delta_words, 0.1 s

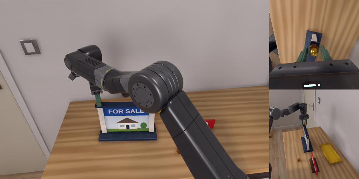R -185 460 624, 0 100 0, -29 0 96, 41. Camera 682, -2 54 84, 100 3 0

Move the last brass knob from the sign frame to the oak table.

R right 1 up 1 cw 28
